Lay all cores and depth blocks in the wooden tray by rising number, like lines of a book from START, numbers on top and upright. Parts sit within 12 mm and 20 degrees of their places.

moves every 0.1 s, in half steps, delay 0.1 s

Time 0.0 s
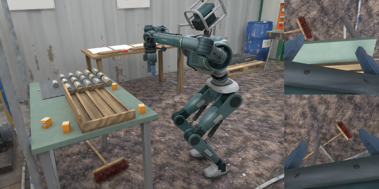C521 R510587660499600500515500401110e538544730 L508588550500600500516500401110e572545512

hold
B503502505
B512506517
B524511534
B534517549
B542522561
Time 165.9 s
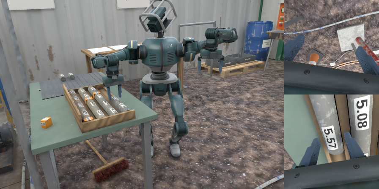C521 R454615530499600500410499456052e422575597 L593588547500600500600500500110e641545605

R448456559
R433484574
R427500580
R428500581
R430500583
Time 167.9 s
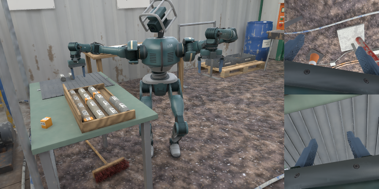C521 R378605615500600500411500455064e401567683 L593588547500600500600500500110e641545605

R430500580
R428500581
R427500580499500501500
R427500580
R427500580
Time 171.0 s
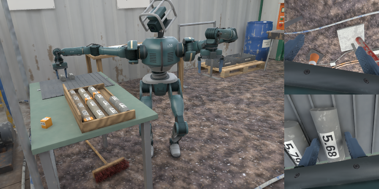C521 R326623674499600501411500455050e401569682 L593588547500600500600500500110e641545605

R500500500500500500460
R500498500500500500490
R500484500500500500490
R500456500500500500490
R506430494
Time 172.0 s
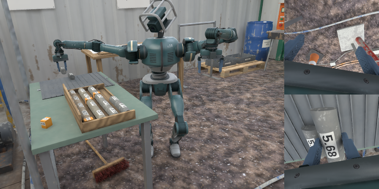C521 R334605665498600501411499455042e404563688 L593588547500600500600500500110e641545605

R577500422
R577500422
R577500422e504510510
R577500422
R576500420
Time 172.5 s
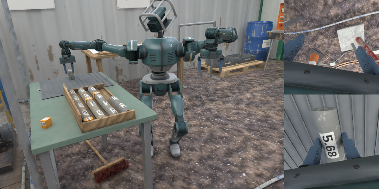C521 R355605644498600501411499455042e408563696 L593588547500600500600500500110e641545605

R577500419
R577498419
R576498420
R576498423e481506463
R576498423e478512457
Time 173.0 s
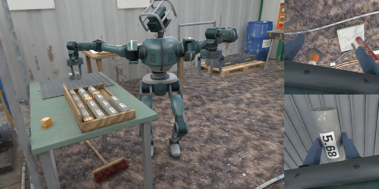C521 R375605623499600501411499455042e406563691 L593588547500600500600500500110e641545605

R575498422e477512450
R575498422
R574498425
R574498425500500500500
R576498423
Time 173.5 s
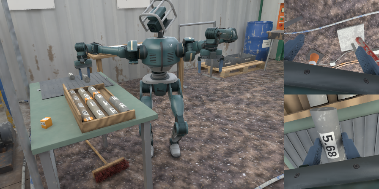C521 R396605602499600501410499455042e400566677 L593588547500600500600500500110e641545605

R575498422
R575498422
R574498425
R573498423
R575498422
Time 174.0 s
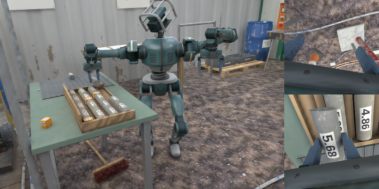C521 R416605580499600501410499455042e396572652 L593588547500600500600500500110e641545605

R575498422
R576498423e530516399
R572498427e534502408
R566498433e533492423
R552498447e529486441
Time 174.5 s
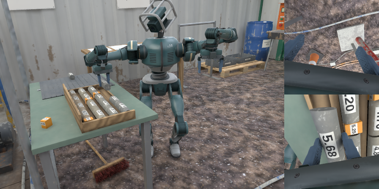C521 R436605560499600501410500455042e403577624 L593588547500600500600500500110e641545605

R527498473e516492470
Re503496494
hold
R499496501
R500502500
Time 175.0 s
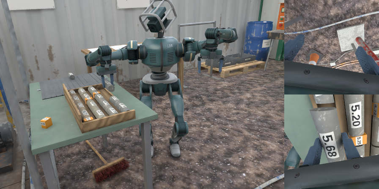C521 R441605555499600500410499456042e407575616 L593588547500600500600500500110e641545605

R500512500
R499526501
R499546501
R501556499
R503552494
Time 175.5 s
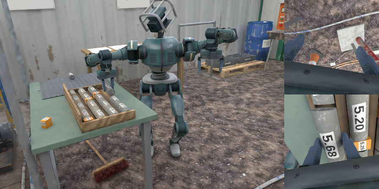C521 R441611555499600500411500455042e406577618 L593588547500600500600500500110e641545605

R503536492
R501522496
R501512499497500500510
hold
R500498500500500500500
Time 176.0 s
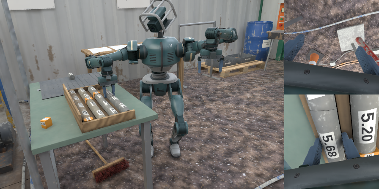C521 R442621553499600499411499455046e406580618 L593588547500600500600500500110e641545605

R500500500
R500490500
R500462500
R494436508
R478426529
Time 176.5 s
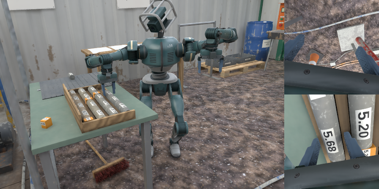C521 R442615554499600500411499455052e406579618 L593588547500600500600500500110e641545605

R460436550500500500512
R444466571
R434492584
R431500590
R431500590
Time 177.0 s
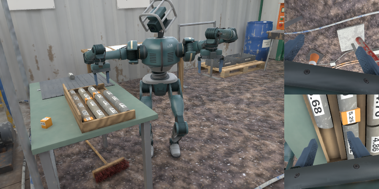C521 R428605571499600499411499455064e400575633 L593588547500600500600500500110e641545605

R432500588
R432500588
R432500588
R432500588e511492603
R431500587e520492598
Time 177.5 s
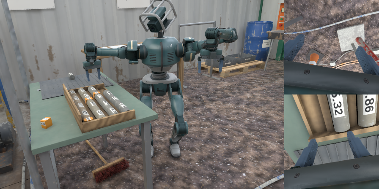C521 R410605595499600500411499455064e397569664 L593588547500600500600500500110e641545605

R431500587e527484597
R432500588e534474592
R434500587e539468583
R430500588e542466574
R431498587
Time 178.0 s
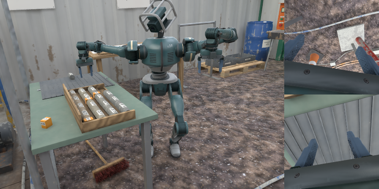C521 R391605619499600500411499455064e405564690 L593588547500600500600500500110e641545605

R431498587
R431500587500500500500
R432500588
R432500588e522504529
R431500587e517504520
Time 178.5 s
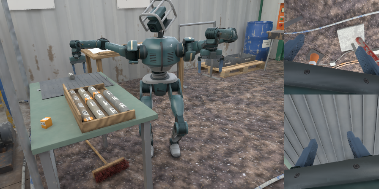C521 R372605643499600500411499455064e414561704 L593588547500600500600500500110e641545605

R430500588e511506514
R431500587
R431500587
R431500587
R432500585
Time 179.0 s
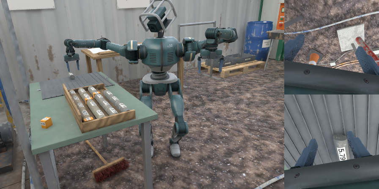C521 R353605667499600500411499455064e417562707 L593588547500600500600500500110e641545605

R438500577
R453500557
R476500529
hold
R499498499
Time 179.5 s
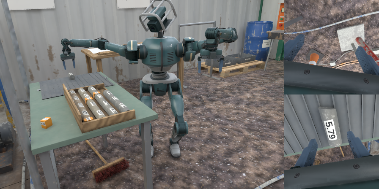C521 R342605682499600500411499455064e414561703 L593588547500600500600500500110e641545605

hold
hold
R500522497
R500546497e500526506
R500562500e503534509
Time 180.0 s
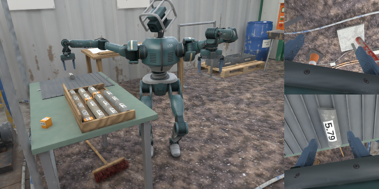C521 R342608682499600500411499455064e414562703 L593588547500600500600500500110e641545605

R500564500e501532507
R500554500
R500540500
R500522500
hold
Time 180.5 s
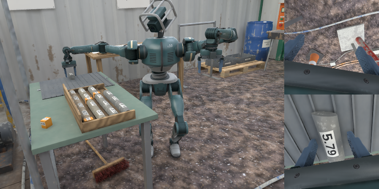C521 R342622682499600500411499455064e414569705 L593588547500600500600500500110e641545605

hold
R500500500500500500460
R500500500500500500460
R500500500500500500460
R500500500500500500460
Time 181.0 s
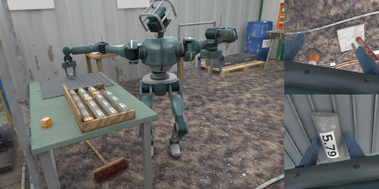C521 R342622682499600500411499455048e414569705 L593588547500600500600500500110e641545605

R500500500500500500460
R500500500500500500490
R500494500500500500490
R500470500500500500490
R503440497
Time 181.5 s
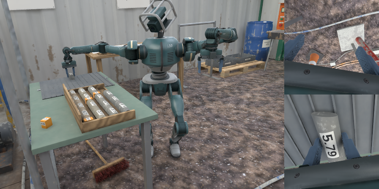C521 R342622682499600500411499455042e414569705 L593588547500600500600500500110e641545605

R513420487
R526418472
R546448447e511486511
R562482426
R570498417
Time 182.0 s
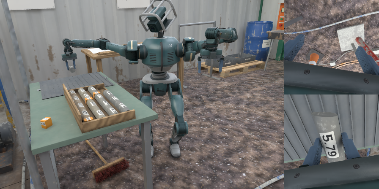C521 R349605673499600501411499455042e416562706 L593588547500600500600500500110e641545605

R575500416
R573500415
R570500415
R573500415e487506487
R573498415
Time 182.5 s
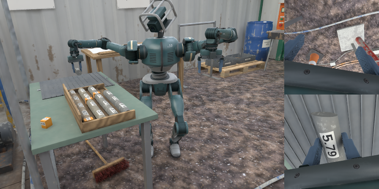C521 R366605653499600501411499455042e417561708 L593588547500600500600500500110e641545605

R573498415
R572500416
R572500416
R570498415e464504449
R572498416e461510440
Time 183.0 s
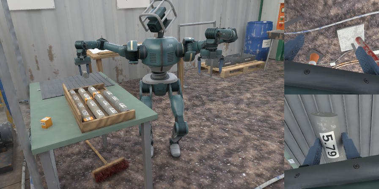C521 R388605628499600500411499455042e412561700 L593588547500600500600500500110e641545605

R572498416
R570498417
R570498417
R572500416
R570500417
